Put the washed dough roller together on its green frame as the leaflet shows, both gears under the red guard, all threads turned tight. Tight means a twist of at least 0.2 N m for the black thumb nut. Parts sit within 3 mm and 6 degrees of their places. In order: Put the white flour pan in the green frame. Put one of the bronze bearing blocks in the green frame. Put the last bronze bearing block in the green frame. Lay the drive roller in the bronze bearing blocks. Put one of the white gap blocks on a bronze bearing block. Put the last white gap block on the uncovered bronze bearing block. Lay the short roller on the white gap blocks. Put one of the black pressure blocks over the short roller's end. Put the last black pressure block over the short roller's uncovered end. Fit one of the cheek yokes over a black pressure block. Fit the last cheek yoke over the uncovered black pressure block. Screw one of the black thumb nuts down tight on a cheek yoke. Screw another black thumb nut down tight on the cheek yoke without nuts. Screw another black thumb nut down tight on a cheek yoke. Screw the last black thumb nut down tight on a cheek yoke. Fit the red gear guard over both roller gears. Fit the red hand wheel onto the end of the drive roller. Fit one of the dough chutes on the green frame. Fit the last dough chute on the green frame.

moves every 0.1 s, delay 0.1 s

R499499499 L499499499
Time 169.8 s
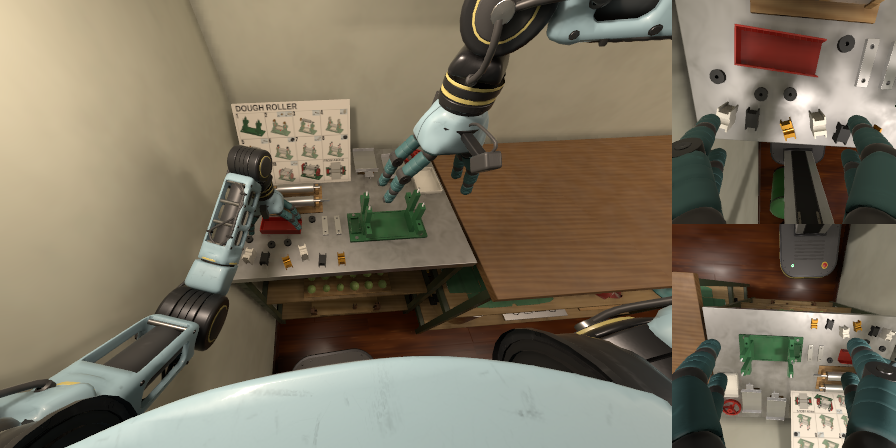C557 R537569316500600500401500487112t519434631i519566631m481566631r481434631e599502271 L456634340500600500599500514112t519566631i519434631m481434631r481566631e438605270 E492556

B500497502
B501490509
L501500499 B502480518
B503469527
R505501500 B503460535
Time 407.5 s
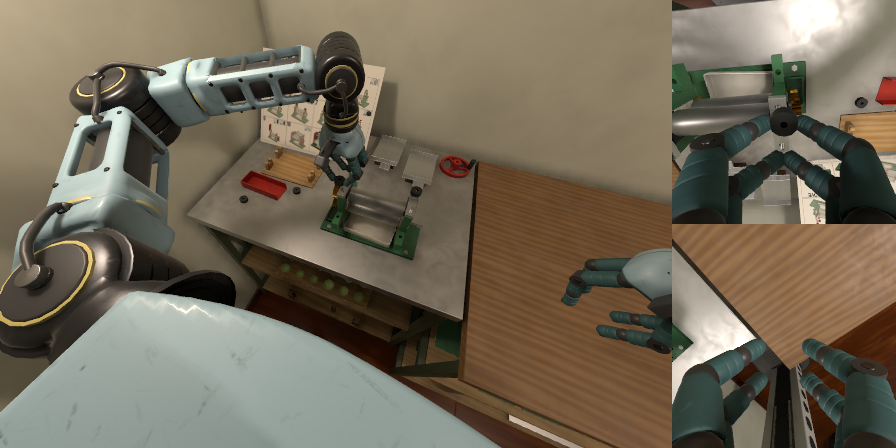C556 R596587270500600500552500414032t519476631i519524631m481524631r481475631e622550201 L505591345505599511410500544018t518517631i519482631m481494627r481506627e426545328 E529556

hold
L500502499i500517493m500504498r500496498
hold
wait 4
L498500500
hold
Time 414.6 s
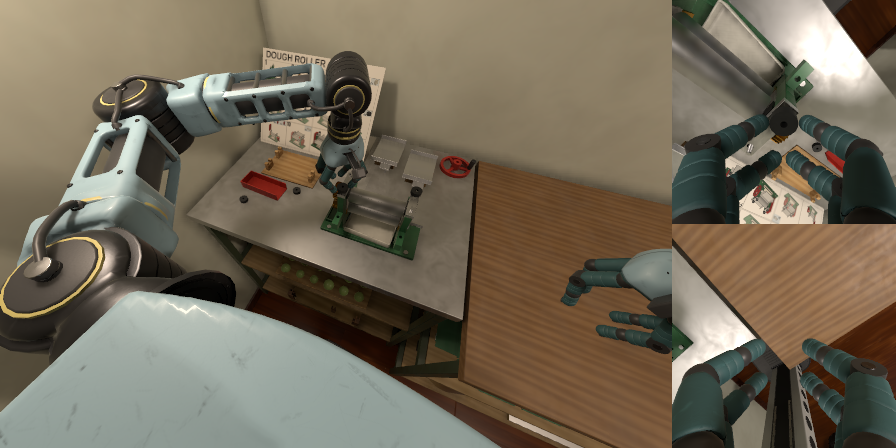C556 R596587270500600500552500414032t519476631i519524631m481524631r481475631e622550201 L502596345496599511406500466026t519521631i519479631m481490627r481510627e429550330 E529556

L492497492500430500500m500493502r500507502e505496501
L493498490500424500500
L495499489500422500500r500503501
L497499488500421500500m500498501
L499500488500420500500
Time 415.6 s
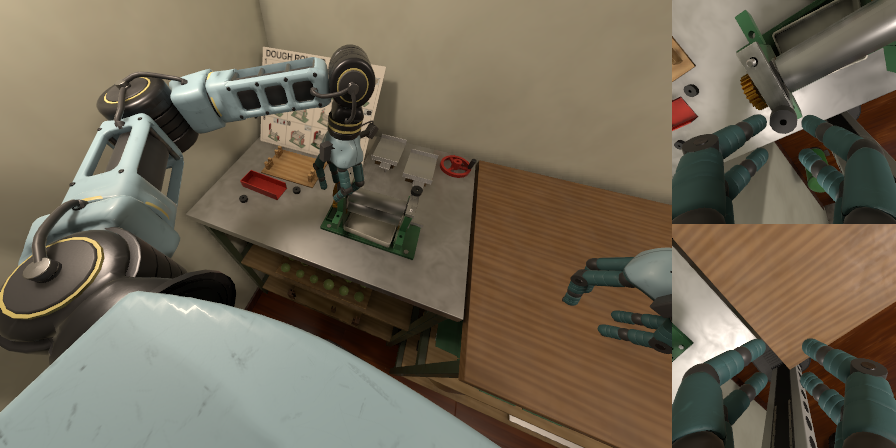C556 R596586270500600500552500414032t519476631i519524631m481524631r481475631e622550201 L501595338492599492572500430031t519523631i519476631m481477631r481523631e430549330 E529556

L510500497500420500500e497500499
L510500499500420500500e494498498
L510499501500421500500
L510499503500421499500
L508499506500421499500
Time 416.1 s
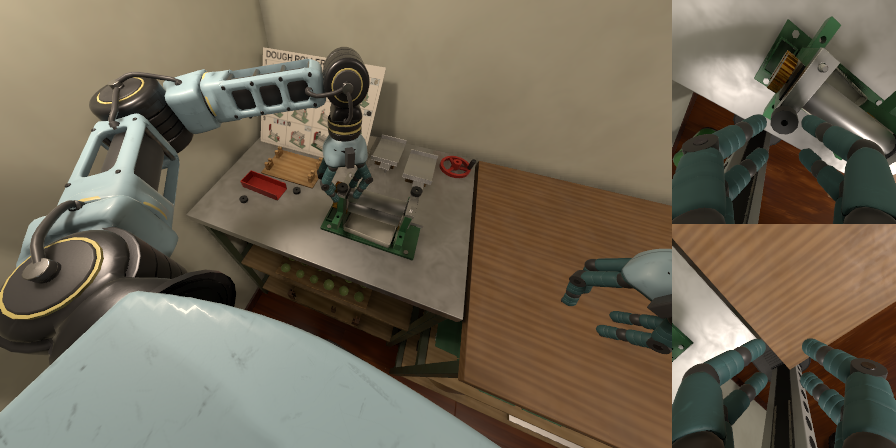C556 R596587270500600500552500414032t519476631i519524631m481524631r481475631e622550201 L505595337503599489595500532031t519523631i519476631m481477631r481523631e428549329 E529556

L506500507500421499500
L504500509499421500500
L503500510499420499500
L500499510500420500500e500496500
L498499510500420500500e500495500
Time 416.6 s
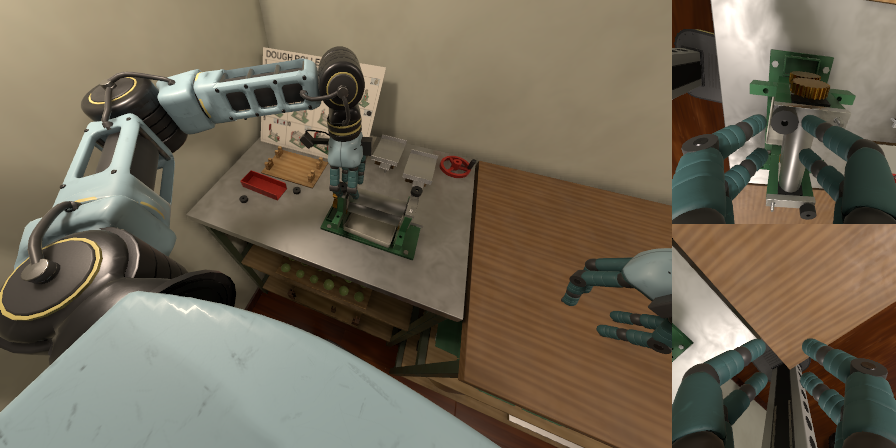C556 R596586270500600500552500414032t519476631i519524631m481524631r481475631e622550201 L508595340512599498516500599031t519523631i519476631m481477631r481523631e427548329 E529556

L495500509500421500500e500494500
L493501509500421500500
L491502507500421500500
L491502505501425500500
L492502503501445500500
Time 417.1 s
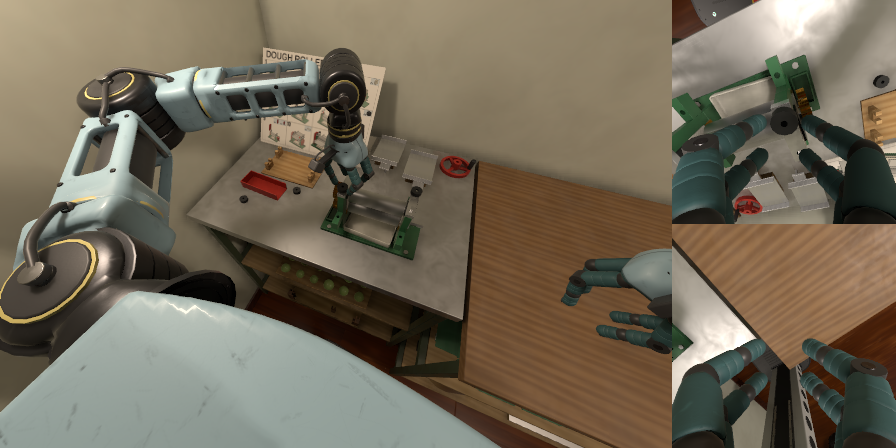C556 R596587270500600500552500414032t519476631i519524631m481524631r481475631e622550201 L507596344507599509420500560031t519523631i519476631m481477631r481523631e427547329 E529556

L495501501501468500500
hold
hold
hold
hold
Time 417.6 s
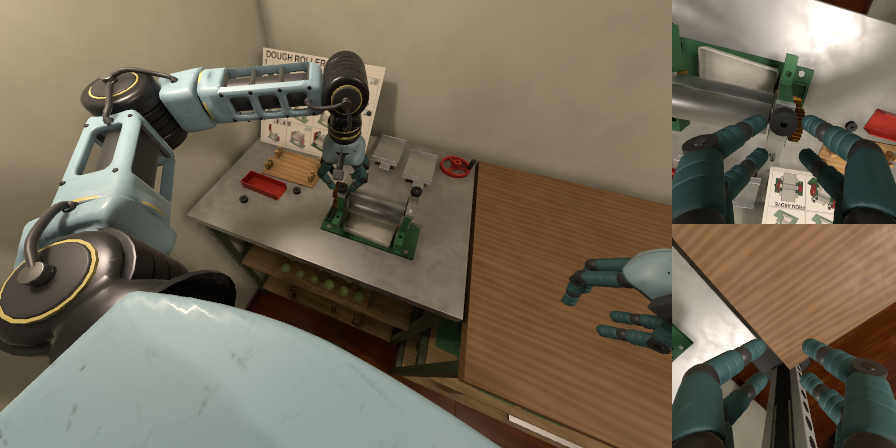C556 R596587270500600500552500414032t519476631i519524631m481524631r481475631e622550201 L505596345502599512401500516031t519523631i519476631m481477631r481523631e428547329 E529556

L500499499500501499500t500496500i500505500m500506500r500495500
L500499499500503499500
L500499499499505499500t500496500i500505500m500506500r500495500
L501499498500509500500t500496500i500505500m500504500r500496500
L502500498500516500500t500494498i500510497m500510496r500491497
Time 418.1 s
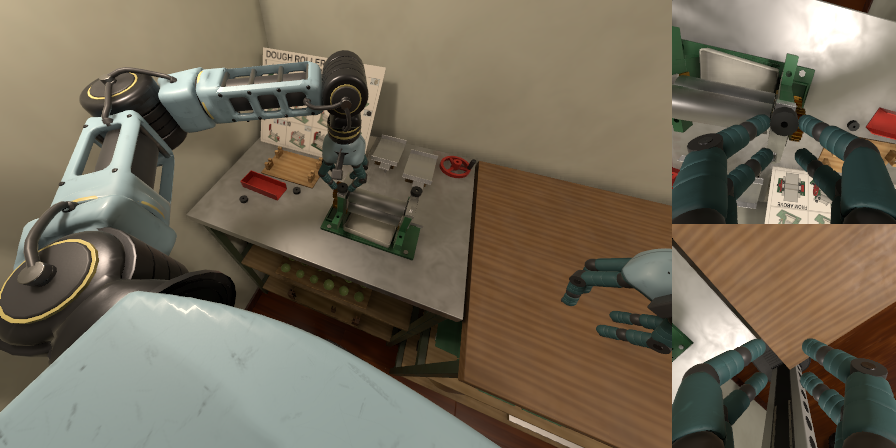C556 R596587270500600500552500414032t519476631i519524631m481524631r481475631e622550201 L505596345503599512402500518024t519520631i519480631m481482631r481519631e428547329 E529556

L503500498500525500500t500482492i500529486m500527486r500473487
L505500496500543500500t500471484i500542472m500539472r500461473
L506499494500559500500t500473485i500540473m500531478r500469478e497500499
L507499492500572500500t500474487i500539475m500526482r500474482e497498499
L506498490500577500500t500475488i500538476m500524483r500475483e500501500
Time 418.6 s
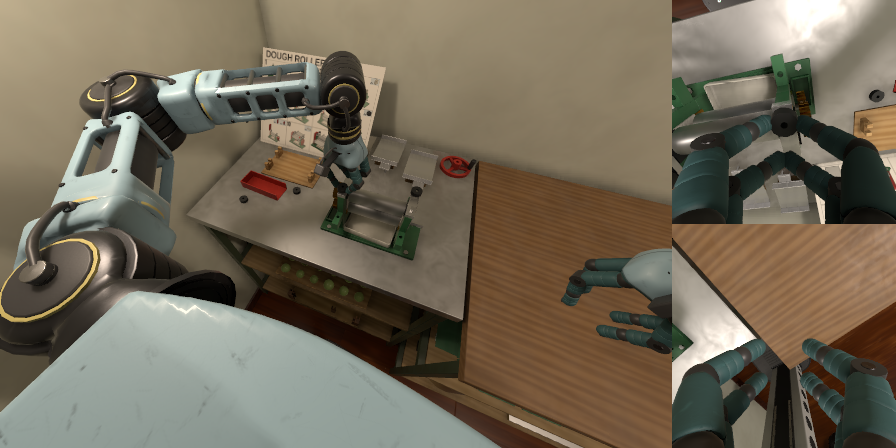C557 R596587270500600500552500414032t519476631i519524631m481524631r481475631e622550200 L507596344508599509423500564018t519517629i519483630m481496626r481505626e427548329 E529556

L504498488500579500500t500476489i500537477m500524484r500476484e499503500
L502499487500580500500i500537478m500523485e502504501
L499499487500580500500t500477489i500536478r500477485e503502501
L497499487500580500500t500477490i500535480m500522486r500478486
L494499489500580499500t500478490i500534480m500521486
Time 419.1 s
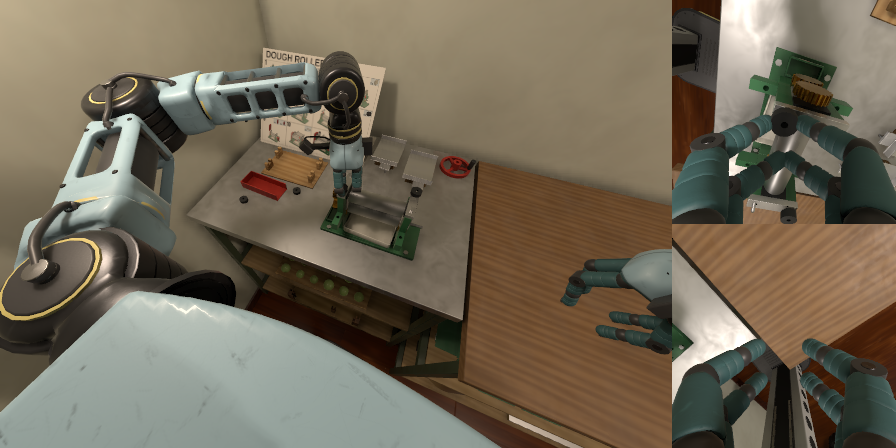C557 R596587270500600500552500414032t519476631i519524631m481524631r481475631e622550200 L508597340511599498510501600018t519517630i519483630m481496626r481506627e427548328 E529556

L492499490500581499500m500521487r500479487
L490499492500581499500i500533481m500520487
L489499494500581500500
L488499496500580500500t499479491i500533482m500520488r500480488e507498502
L488499499500580500500
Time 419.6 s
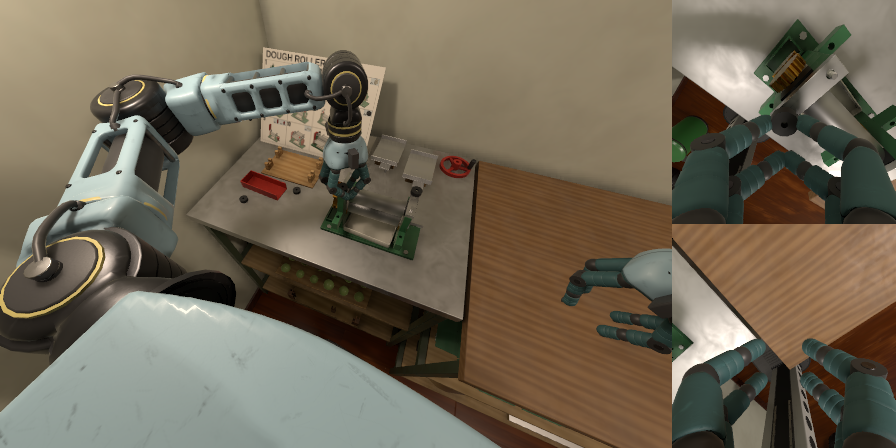C556 R596587270500600500552500414032t519476631i519524631m481524631r481475631e622550201 L506596337504599489593500536018t519517630i519483631m481496626r481506627e428550329 E529556

L489499501500580500500i501532482m500519488
L489499503500580500500
L491499505500580500500t500480491r500481488
L492499507500580500500t500480492i501531483m500518489r500481489
L494499509500581500500
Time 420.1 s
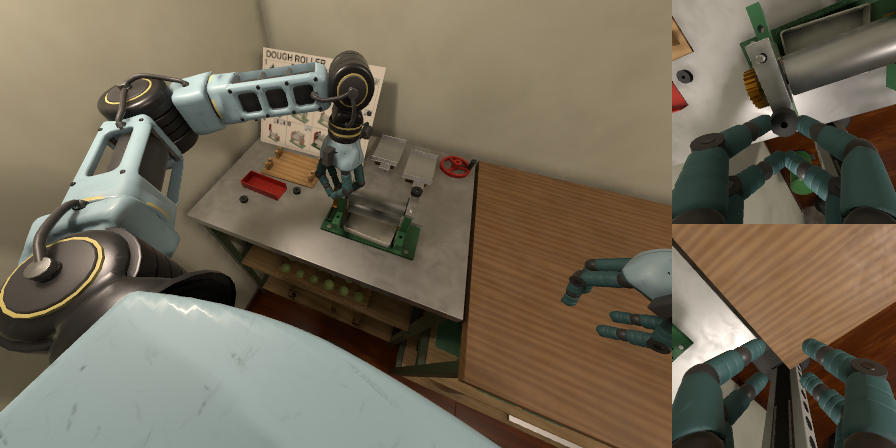C557 R596587270500600500552500414032t519476631i519524631m481524631r481475631e622550201 L501596338491599492567500426018t519517630i519483631m481496627r481506627e430549330 E529556

L496499510500581500500e501496500
L499499510500581500500
L501499510500580500500t500481492i501530484m500517490r500482490
L504499509500580500500t500482492m500516490r500483490
L506499508500580500500t500482493i501529485m500516491
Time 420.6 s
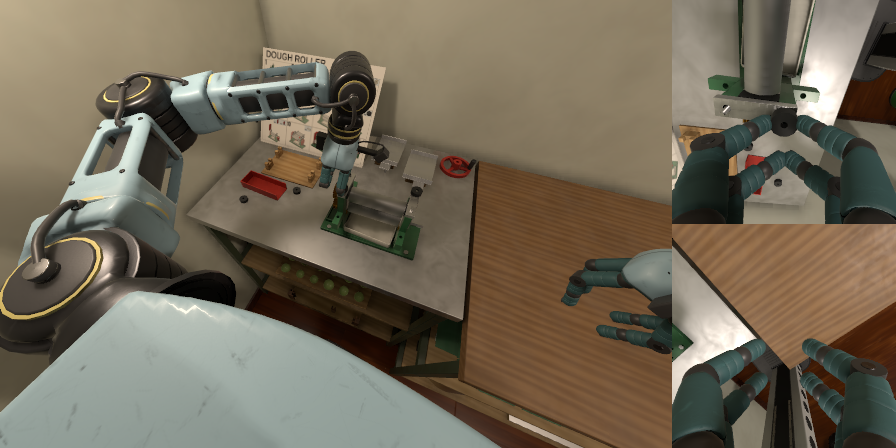C556 R596587270500600500552500414032t519476631i519524631m481524631r481475631e622550201 L500596342488599503474500403018t519517630i519483631m481496627r481506627e431549330 E529556

L507499506500576500500i501529485m500515491r500484491
L507499504500569500500
L506499502500548500500t499483493i501528486
L503499500500527500500
Li501527487m500514492r500485492
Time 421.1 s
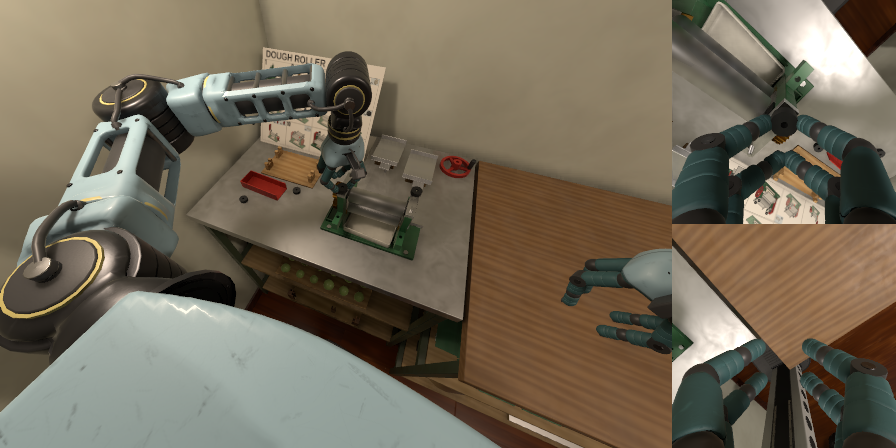C557 R596587270500600500552500414032t519476631i519524631m481524631r481475631e622550200 L502596345496599511406500467018t519517630i519483631m481496627r481506627e429549329 E529556

Li501527487
Li501527487
Li501527487
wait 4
L499498498
Lt500484494i501527487r500486492
hold
hold
Lt500488496i501521491m500510495r500489495
L499499498500499500500t500496499i500507498m500503499r500496499
L499499498500497500500t500501500i500499500m500499500r500501500
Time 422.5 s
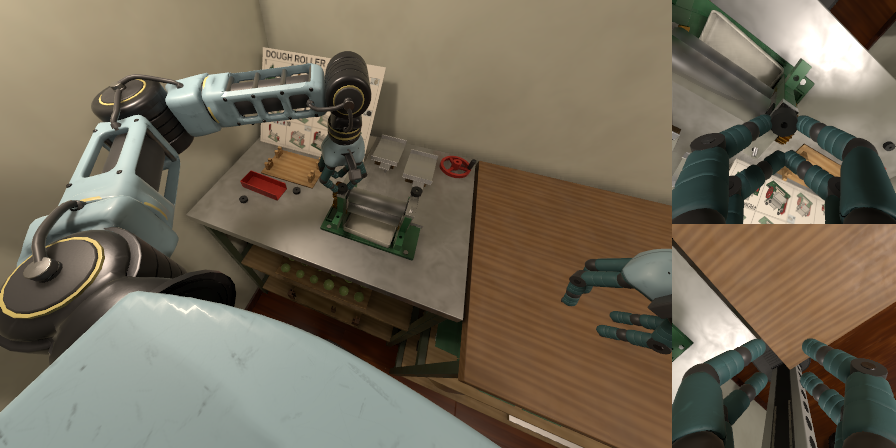C557 R596587270500600500552500414032t519476631i519524631m481524631r481475631e622550200 L503596345497599512403500476019t518518630i519483631m481495627r481507627e429549329 E529556

L498499498500494500500t500503500i500497500m500497500r500503500
L498498498500487499500t500505500i500496500m500496500r500505500
L497497498500478499500
L494497497500460500500t500501499m500496500r500504500e504496501
L492497495500443500500t500499500m500490502r500508502
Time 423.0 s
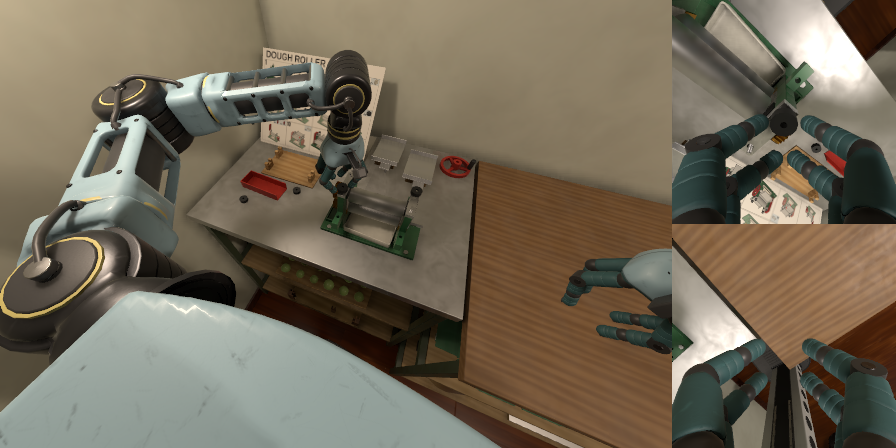C556 R596587270500600500552500414032t519476631i519524631m481524631r481475631e622550201 L502596345496599511407500464028t518523631i519478631m481491627r481511628e429549330 E529556

L492498492500430500500t500500501m500489503r500509503
L493498490500424500500m500490503r500508503
L495499489500422500500m500493502r500506502
L497499489500421500500
Re499500501 L499499488500421500500e503499501
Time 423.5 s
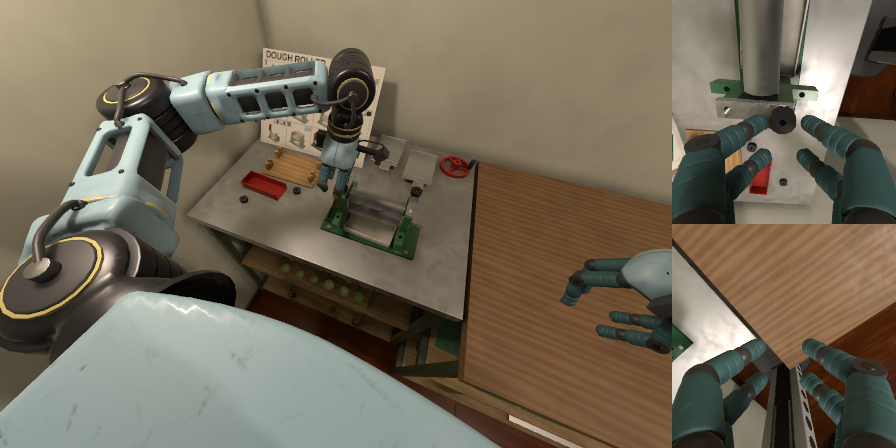C556 R596587270500600500552500414032t519476631i519524631m481524631r481475631e622550201 L500595341489599503480500402029t518523631i519477631m481479630r481521631e430549330 E529556

L502500488500420500500e501497500
L504500489500420500500r500501500e501497500
L506499491500420500500
L508499493500421500500
L509499494499421500500
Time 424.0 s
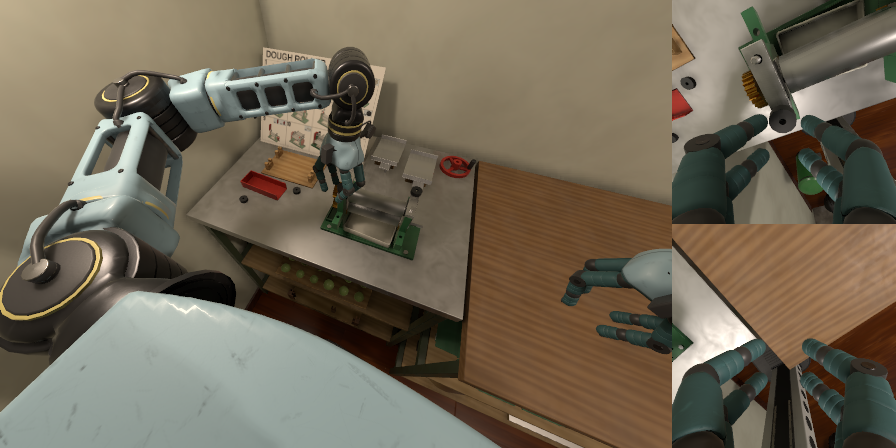C556 R596587270500600500552500414032t519476631i519524631m481524631r481475631e622550201 L501595337492599491577500437029t518523631i519477631m481478631r481523631e430548330 E529556

L510500496499421500500
L510500498500421500500
L510500501500420500500
L509499504500420500500e495496498
L508499506500420500500
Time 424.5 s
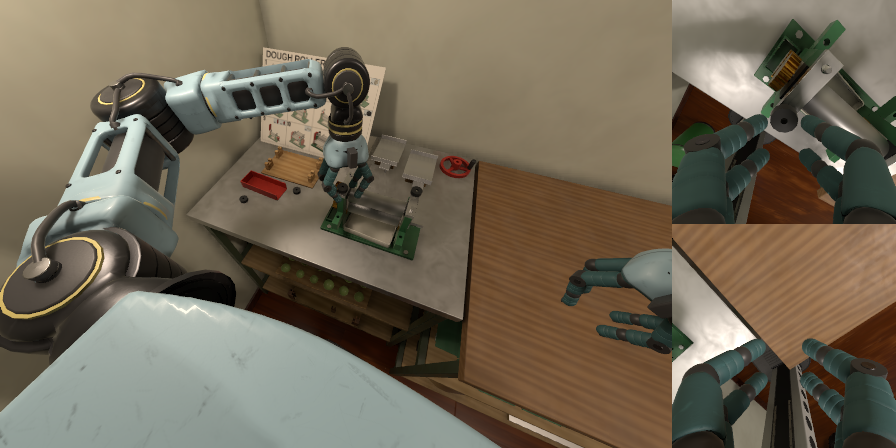C556 R596587270500600500552500414032t519476631i519524631m481524631r481475631e622550201 L505595336503599489596501529029t518523631i519477631m481478631r481523631e429549329 E529556

L507499507500421500500
L505500509500421499500
L503499510500421499500
L500499510500421499500
L498499510500421500500
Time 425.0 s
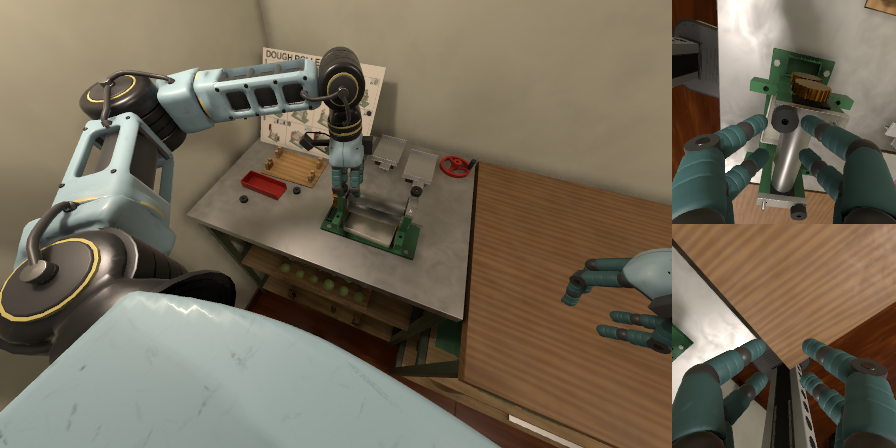C556 R596587270500600500552500414032t519476631i519524631m481524631r481475631e622550201 L508595340511599498519500598029t518523631i519477631m481478631r481523631e427548329 E529556

L495501509500421500500e501495500
L493502509500420500500
L491502507500420500500
L490502505500424500500
L492501503500445500500
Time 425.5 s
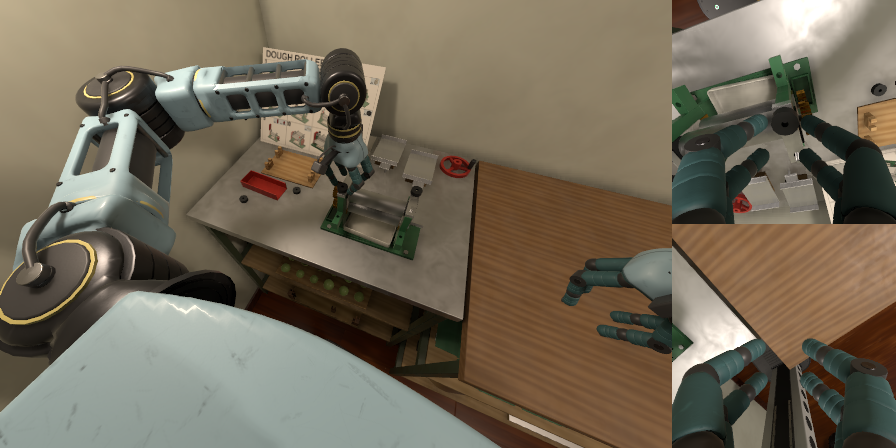C556 R596586270500600500552500414032t519476631i519524631m481524631r481475631e622550201 L507595344507599509422500562029t518523631i519477631m481478631r481523631e427546329 E529556

L495501501501468500500
hold
hold
hold
hold
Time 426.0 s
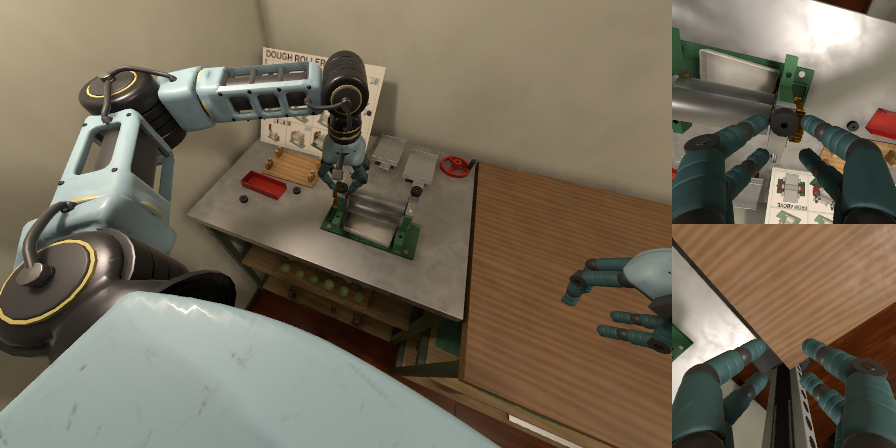C556 R596586270500600500552500414032t519476631i519524631m481524631r481475631e622550201 L505596345502599512402500518029t518523631i519477631m481478631r481523631e428546329 E529556

L500499500500502499500t500494500i500506500m500504501r500495500
L500500500500503499500
L500500500500506500500t500494500m500505500r500495500
L500500499500509500500t500494498i500509497m500508497r500492497
L502500499500516500500t500482492i500526487m500525488r500475488
L503500498500525500500t500474486i500539476m500535478r500465478
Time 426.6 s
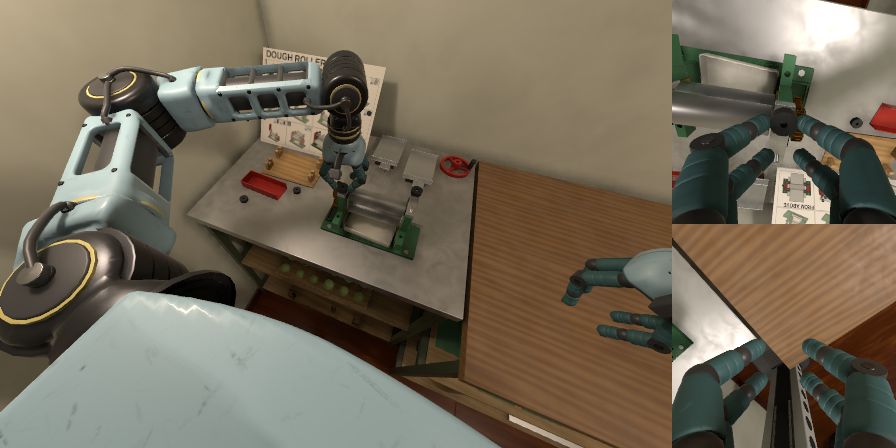C556 R596586270500600500552500414032t519476631i519524631m481524631r481475631e623550201 L505596345503599512403500525021t518518631i519481631m481485630r481515630e428547329 E529556

L505499496500542500500t500477488i500535479m500526484r500474484
L507499494500559500500t500480491i500531483m500516491r500484491e497498499
L507499492500571500500t500481491i500530484m500515492r500486492
L506499490500577500500t500481492i500529485m500514492
L504499488500579500500t500482492r500486492
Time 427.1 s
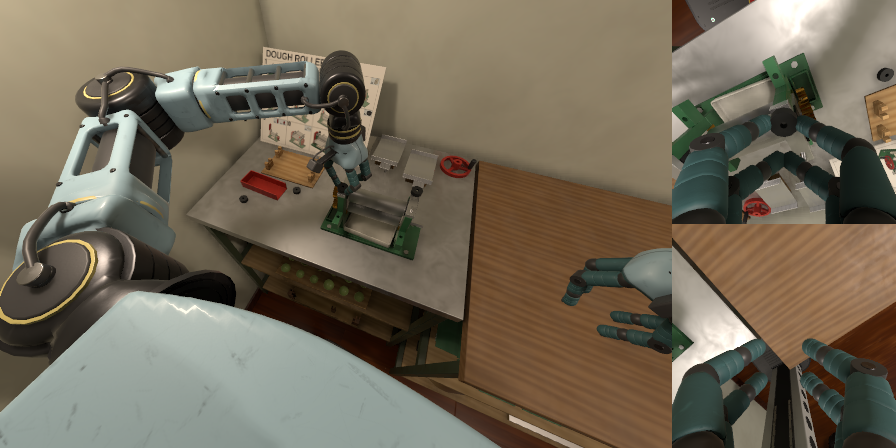C557 R596586270500600500552500414032t519476631i519524631m481524631r481475631e623550201 L508596343510599507440500580018t518517630i519483631m481495626r481505626e427547328 E529556

L502499488500580499500m500514492
L499499487500580499500r500486493
L497499488500581499500
L494499488500581500500
L492499490500581500500e506500502
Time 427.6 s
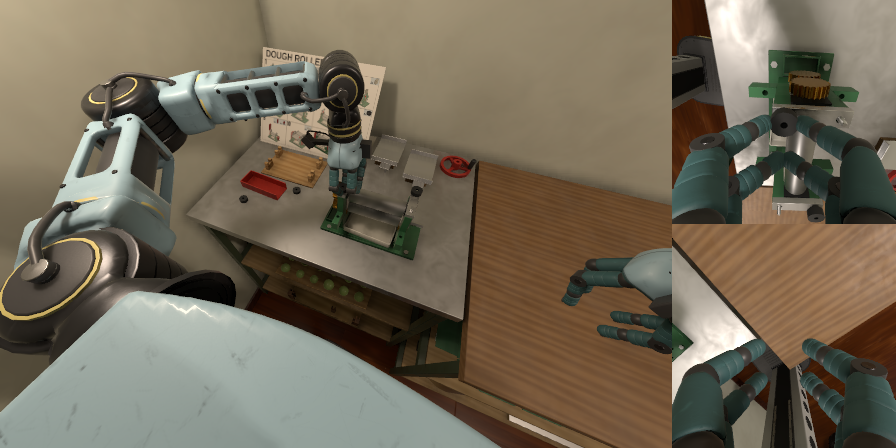C556 R596586270500600500552500414032t519476631i519524631m481524631r481475631e622550201 L508596339511599494544501590018t518517630i519483631m481495626r481505626e427548329 E529556

L490499492500580500500e505499502
L489499494500580500500e506498502
L488499496500580500500i500528486m500513493r500487493
L488499499500580500500
L488499501500580500500
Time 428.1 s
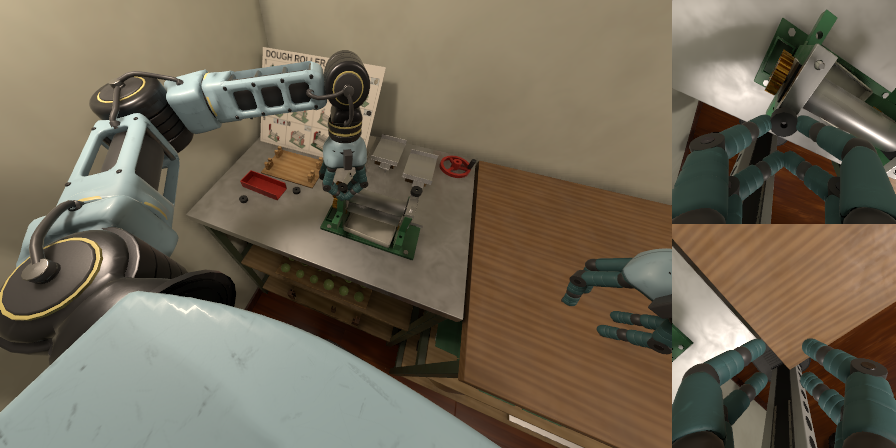C556 R596586270500600500552500414032t519476631i519524631m481524631r481475631e622550201 L504596336499599488600501502018t518517630i519483631m481495626r481505626e429548329 E529556

L489499503500580500500
L490499506500580500500t500483493
L492499508500581500500e503499501
L494499509500581500500e503498501
L496499510500581500500i500527486m500512493r500488493e501496500
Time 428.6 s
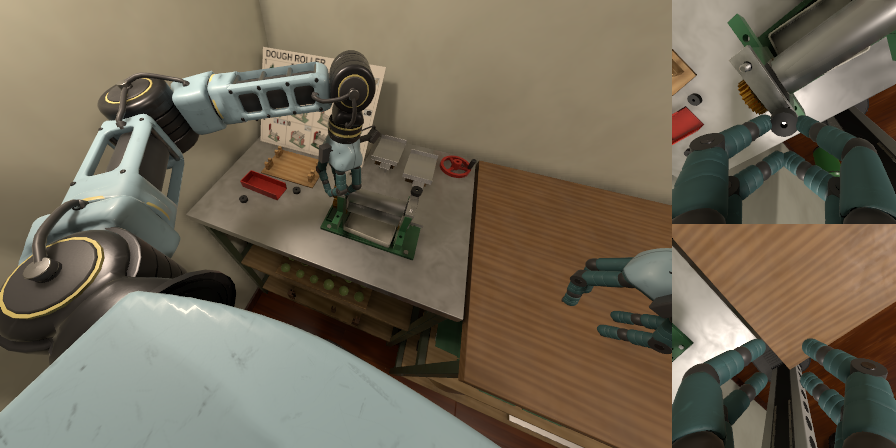C556 R596586270500600500552500414032t519476631i519524631m481524631r481475631e622550201 L500596338490599494556501417018t518517630i519483631m481494626r481505626e431549330 E529556

L499499510500580500500
L501499510500580500500
L504499509500580500500
L506499508500579500500
L507499506500574500500
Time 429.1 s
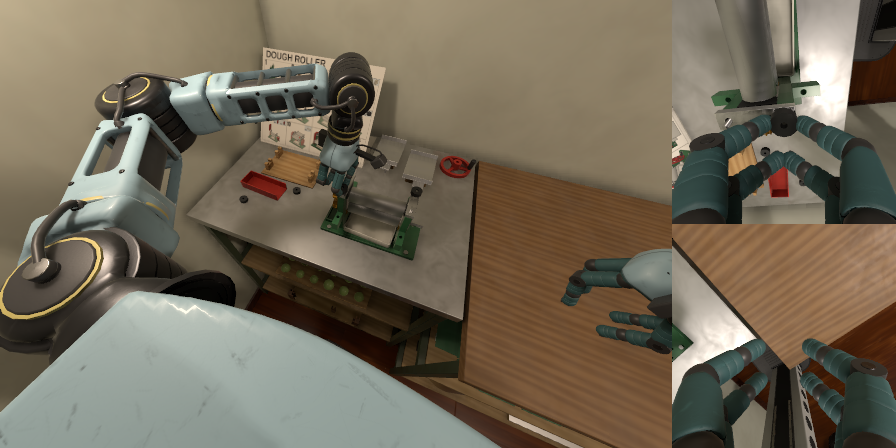C556 R596587270500600500552500414032t519476631i519524631m481524631r481475631e622550201 L500597343490599507442500418018t518517630i519483631m481494626r481505626e430549330 E529556

L507499504500566500500
L505499502500546500500
hold
hold
hold
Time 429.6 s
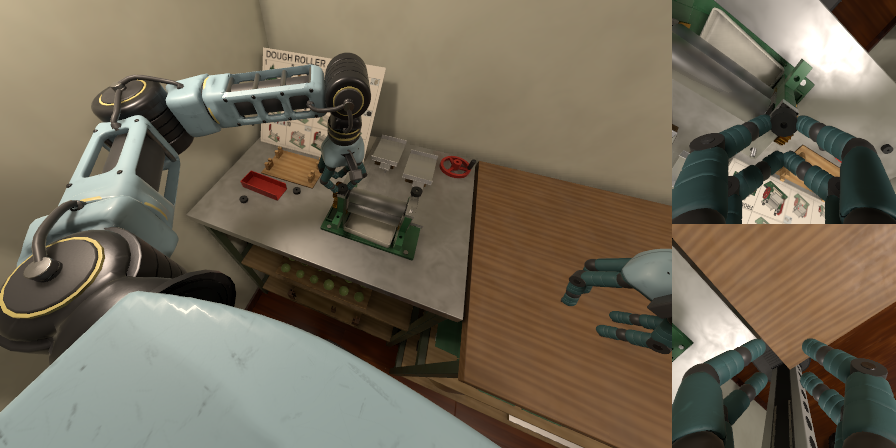C556 R596587270500600500552500414032t519476631i519524631m481524631r481475631e622550201 L503597345497599512403500475018t518517630i519483631m481494626r481505626e429550329 E529556

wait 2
Lt500487495i500522491m500510495r500491495
L499499499500499500500t500496499i500508498m500503499r500497499
L499499499500497500500t500501500i500499500m500499500r500501500
L499499499500494500500t500503500i500497500m500497500r500503500
L498498499500488500500t500504500i500496500m500496500r500504500
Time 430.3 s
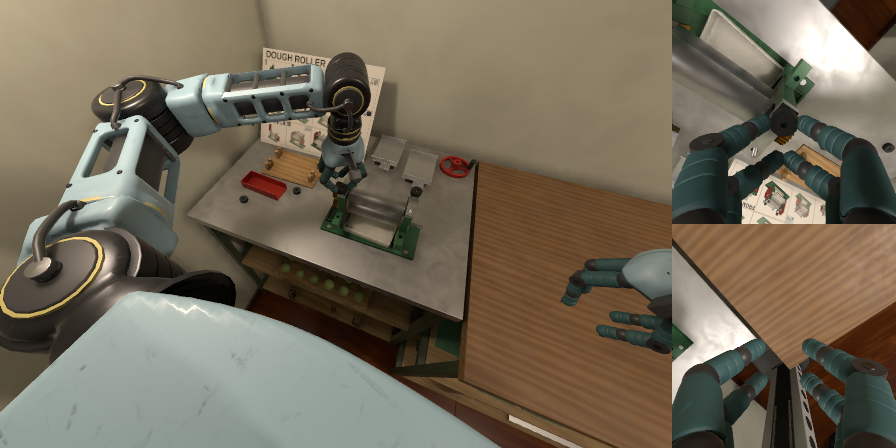C556 R596587270500600500552500414032t519476631i519524631m481524631r481475631e622550201 L503597345497599512403500475021t518518631i519481631m481493627r481506627e429550329 E529556

L496497498500479500500e501496500
L494497496500460500500m500494501r500506501
L493497494500442500500m500491503r500509503
L493497492500430500500m500490503r500510503
L493498490500424500500t500501500m500491503r500509503
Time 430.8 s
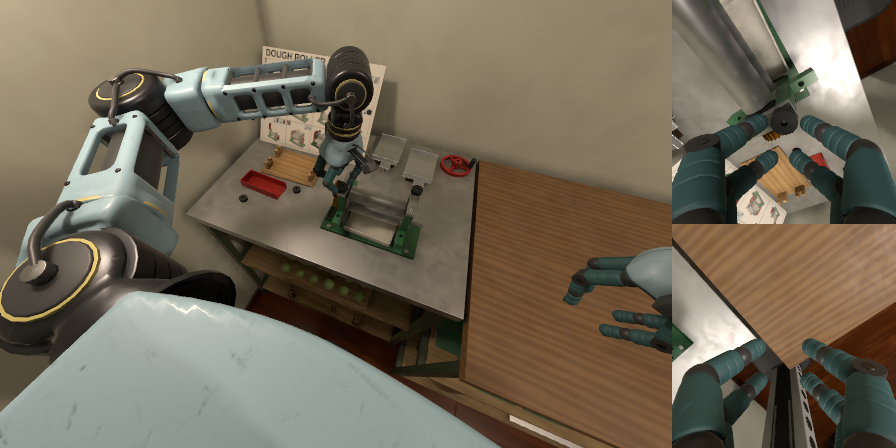C556 R596586270500600500552500414032t519476631i519524631m481524631r481475631e622550201 L501595344492599509425500433028t518522631i519478631m481485628r481515628e429548330 E529556

L495499489500422500500i500499500r500506502
L496499488500421500500m500496501e503500501
L499500488500421501500r500502501e504497501
L501500488500420501500e500497500
L504500489500420501500
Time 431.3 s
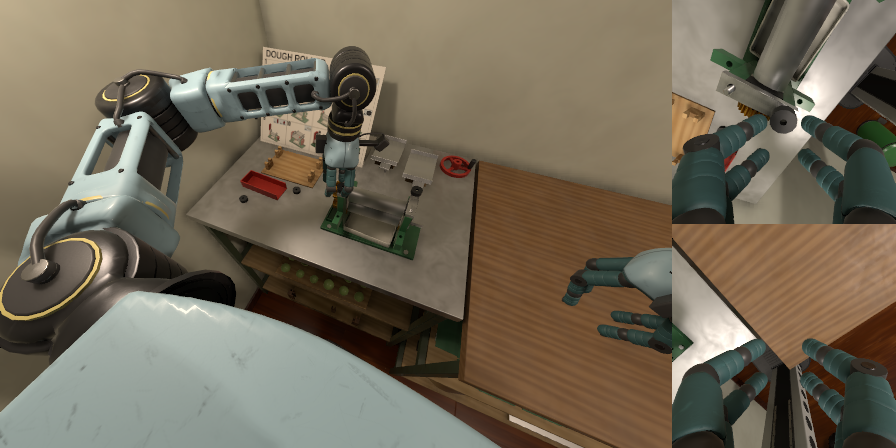C556 R596586270500600500552500414032t519476631i519524631m481524631r481475631e622550201 L500595340488599499512500401030t518523631i519477631m481478631r481522631e431548330 E529556

L506499491500420500500r500501500
L508499493500421500500
L509499495500421500500
L510499497500421500500
L510500499500421500500
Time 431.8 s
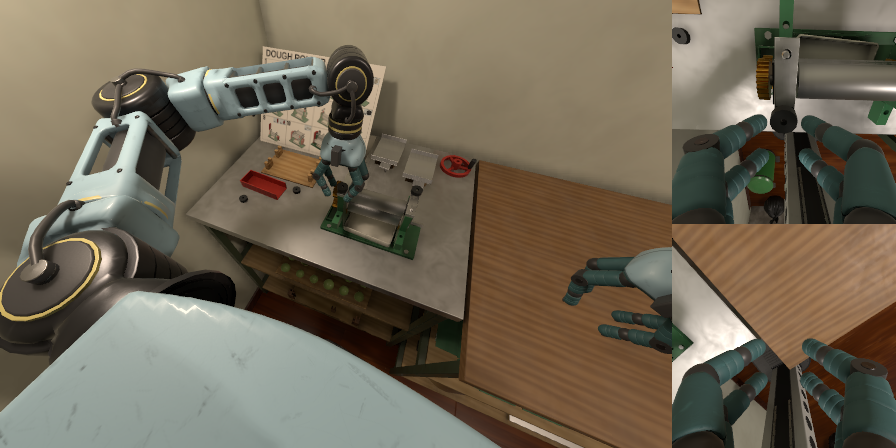C556 R596586270500600500552500414032t519476631i519524631m481524631r481475631e622550201 L503595337495599489593500465030t518523631i519477631m481477631r481523631e430548330 E529556

L510500501500421500500
L510500503500420500500e493498498
L508499505500420500500e494496498
L507499507500420500500e494494498
L504500509500421499500
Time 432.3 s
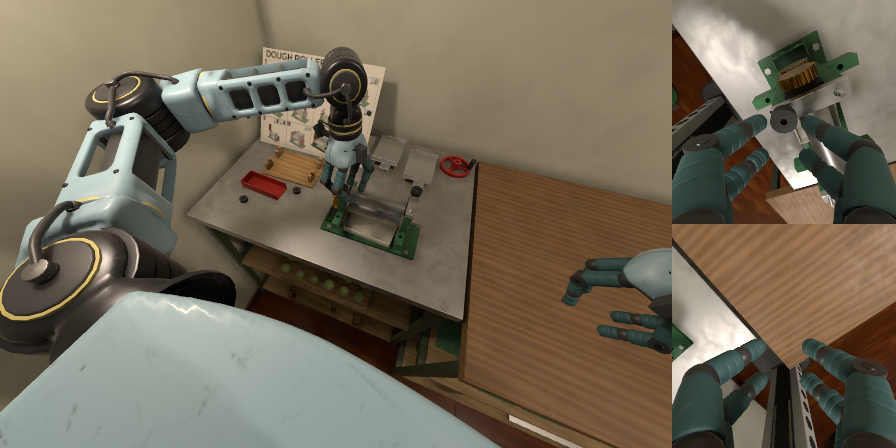C556 R596587270500600500552500414032t519476631i519524631m481524631r481475631e622550201 L507595338508599492567501574030t518523631i519477631m481477631r481523631e428548329 E529556

L503499510500421499500
L500499510500421499500
L498499510500421500500
L495501510500421500500
L493502509500421500500
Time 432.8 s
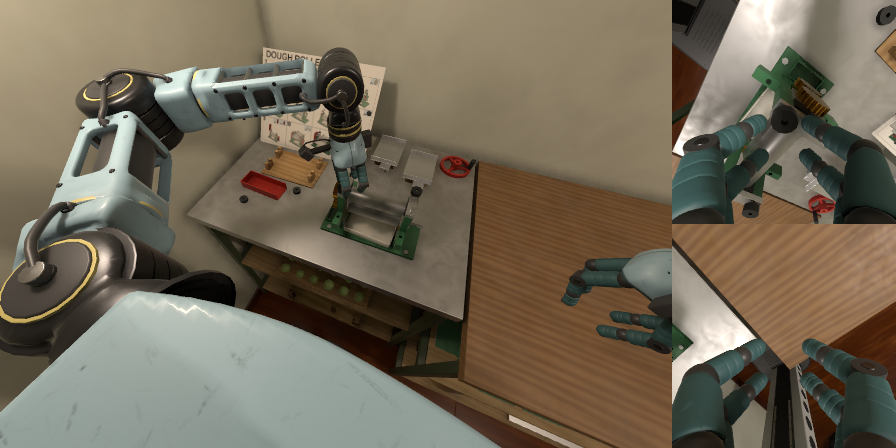C556 R596587270500600500552500414032t519476631i519524631m481524631r481475631e622550201 L508595342511599504466500594030t518523631i519477631m481477631r481523631e426547329 E529556

L491502507500420500500e503496501
L491502505500424500500e503494501
L493501502500445500500e503495501
L495500501501468500500e503499501
Le503501501
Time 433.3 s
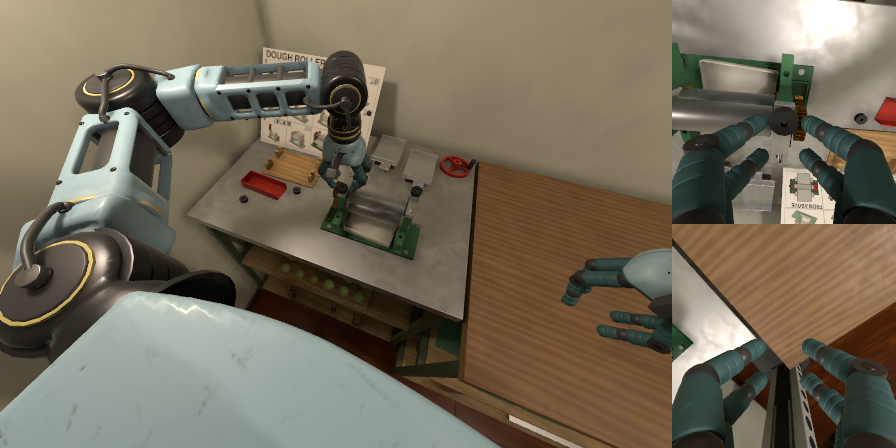C556 R596587270500600500552500414032t519476631i519524631m481524631r481475631e622550201 L505596345504599511404500529030t518523631i519477631m481477631r481523631e427546329 E529556

L499500499
hold
hold
L499500499500502500500t500496500i500505500m500504500r500495500
L499500499499503500500
L500500499499506500500t500496500i500505500r500495500
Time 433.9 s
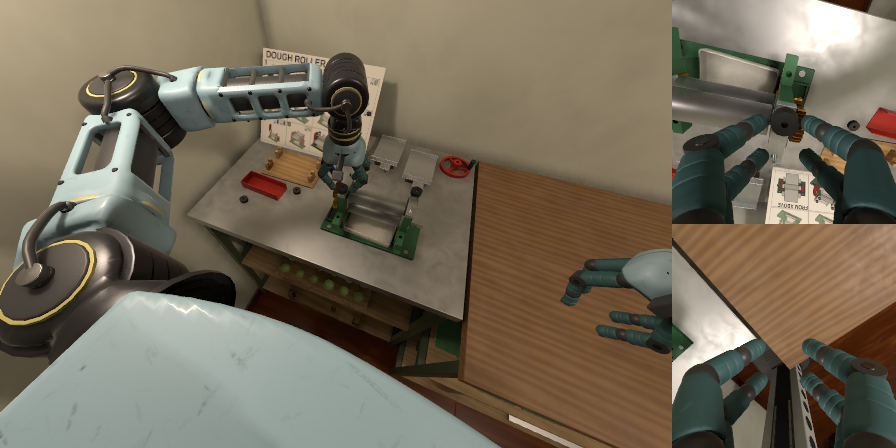C556 R596587270500600500552500414032t519476631i519524631m481524631r481475631e622550201 L505597345502599512402500518029t518522631i519477631m481478631r481523631e428546329 E529556

L500500499500509500500t500496500i500505500m500504500r500495500
L502499499500516500500t501500500i500501500m500504500
L503499498500525499500t500489496i500519492m500517494r500482493
L505500496500542499500t500477489i500535480m500532482r500468481
L506500494500559499500t500472485i500542472m500536475r500463474
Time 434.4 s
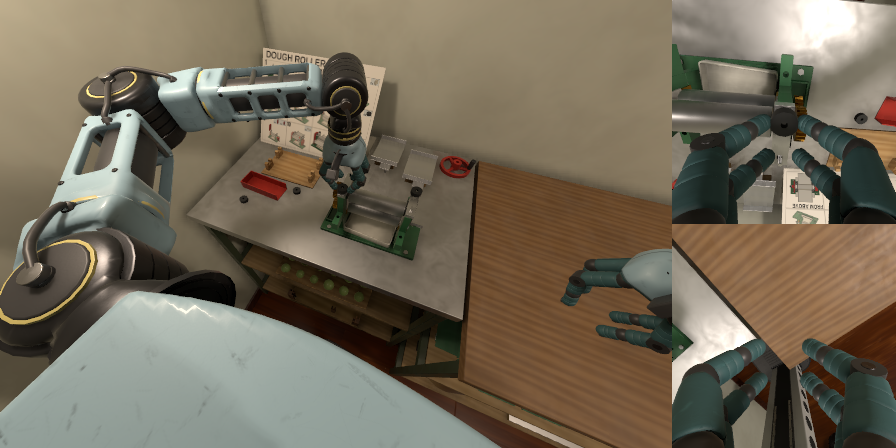C556 R596587270500600500552500414032t519476631i519524631m481524631r481475631e622550201 L505597345503599511405500530022t519519631i519481632m481483631r481516631e427547329 E529556

L506499492500571500500t500475487i500537476m500524483r500476483e497500499
L505499490500577500500t500476489i500537478m500523486r500478486
L504499488501579500500t500477489i500535479m500521487r500479486
L502499488501580500500t500478490i500535480m500520488r500480487
L499499488500580500500i500534481r500480488
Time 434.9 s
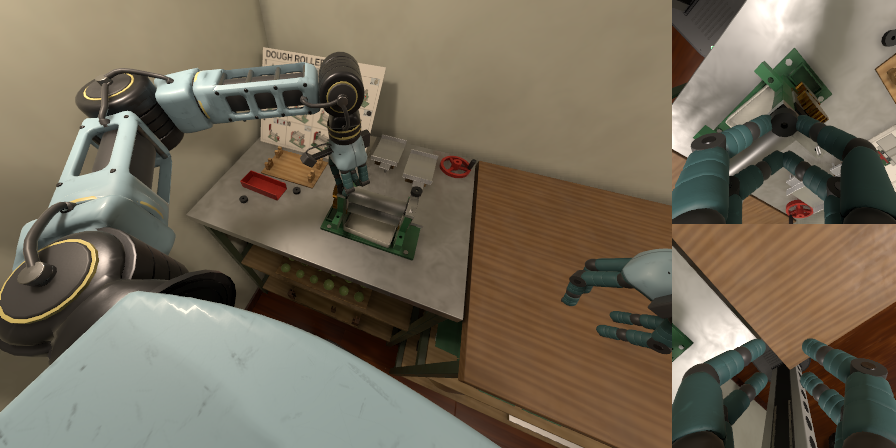C557 R596587270500600500552500414032t519476631i519524631m481524631r481475631e622550201 L508597342511599503469501595017t519517630i519484631m481494626r481504626e426547328 E529556

L496499488500581500500t500479491i500533482m500519489r500481489
L494499489500581500500i500532482m500518489r500482489
L492499490500581500500e506501502
L490499492500580500500t500480492i500531483m500517490r500483490e506499502
L489499494500580499500e506499502
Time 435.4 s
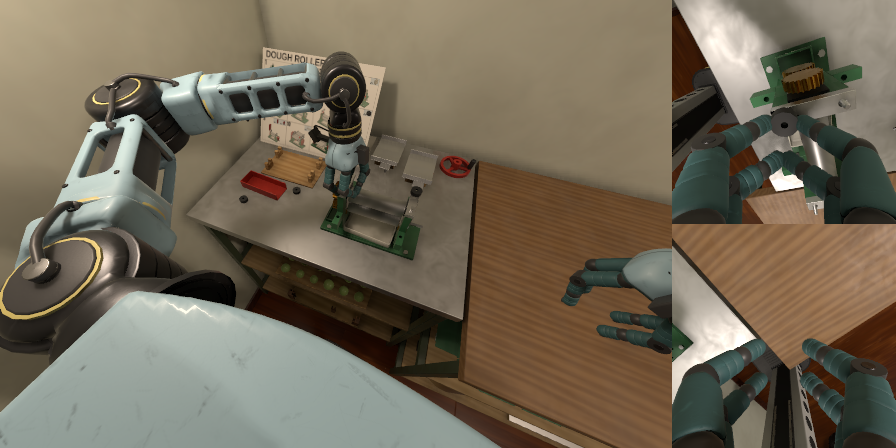C556 R596587270500600500552500414032t519476631i519524631m481524631r481475631e622550201 L507597338508599491571501570017t519517630i519483631m481494627r481505627e427549329 E529556

L488499496500580500500e506500502
L488499499500580500500t499481492i501530485m500516491r500484491e506500502
L489499501500580500500i501529485m500515491r500485491
L489499503500581500500t499482493i501528486m500514492r500486492
L490499506500581500500i501528486
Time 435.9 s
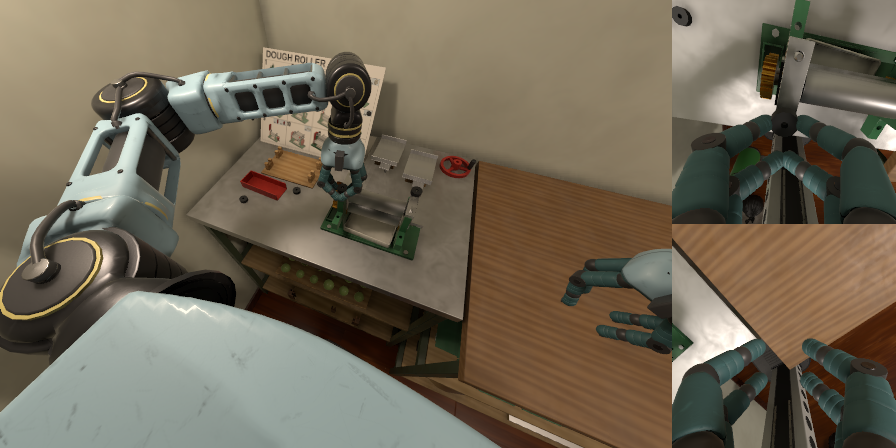C556 R596587270500600500552500414032t519476631i519524631m481524631r481475631e622550201 L503597337496599489595501469018t518517630i519483631m481494627r481505627e429549330 E529556

L492499507500581500500t500483493i501528486m500513493
L494499509500580500500i501527487r500487493
L496499509500580500500i501527487e501497500
L499499510500580500500i501526487m500512493r500488493
L501499510500580500500t500484494i501526488m500512494
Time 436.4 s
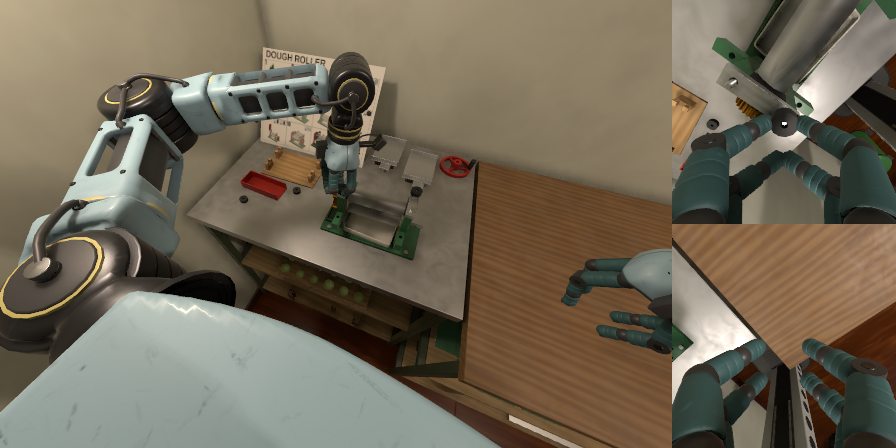C557 R596587270500600500552500414032t519476631i519524631m481524631r481475631e622550200 L500597340489599497526500403018t518517630i519483631m481494627r481505627e430549330 E529556

L504499509500580500500
L506499508501580500500
L507499506501575500500
L507499504501566500500t500485494i501525488m500511494r500489494
L505499502500545500500i501525488
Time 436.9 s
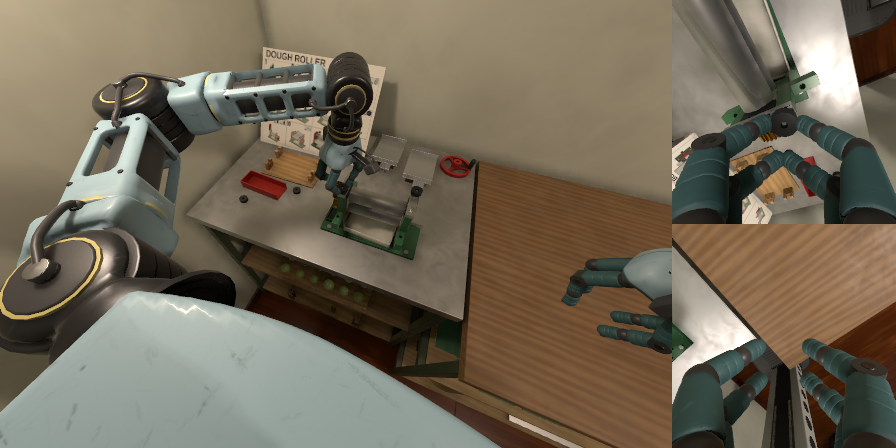C556 R596586270500600500552500414032t519476631i519524631m481524631r481475631e622550201 L501597344493599510420501440018t518517630i519483631m481494627r481505627e429549330 E529556

L502499500500525500500i501524489m500510495r500490495
Li501524489
hold
L499499499
hold
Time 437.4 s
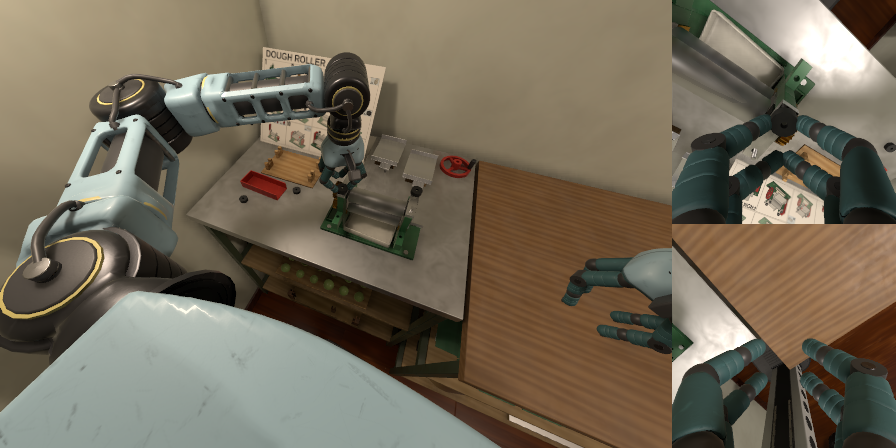C556 R596586270500600500552500414032t519476631i519524631m481524631r481475631e622550201 L503597345498599512403501476018t518517630i519483631m481494627r481505627e428549329 E529556

Lt500489496i501519492m500508496r500492496
Lt500496499i500507498m500503499r500497499
L499499499500499500500t500501500i500499500m500499500r500501500
L499499499500497500500t500503500i500497500m500497500r500503500
L499499499500494500500t500505500i500495500m500495500r500505500
L498499499500488500500e503497501
L496498498500479500500t500502500m500493501r500508501
L494497496500461500500m500491502r500510502
